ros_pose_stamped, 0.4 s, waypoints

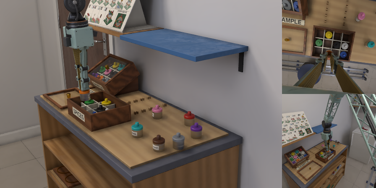R 680 -293 986, 1 -3 -100, 1 -100 3, 12. Base. Camera 58 -1771 1480, 49 81 -33, 85 -53 -4
pose: {position: {x: 0.6802, y: -0.2928, z: 0.9865}, orientation: {x: 1.000, y: 0.003, z: 0.005, w: 0.015}}
gripper: {position: 0.0122}
base: {forward: 0.0000, left: 0.0000, turn_left: 0.000}

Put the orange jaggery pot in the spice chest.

pose: {position: {x: 0.6749, y: -0.2814, z: 0.9765}, orientation: {x: 1.000, y: 0.003, z: -0.001, w: -0.001}}
gripper: {position: 0.0000}
base: {forward: 0.0000, left: -0.0001, turn_left: 0.000}
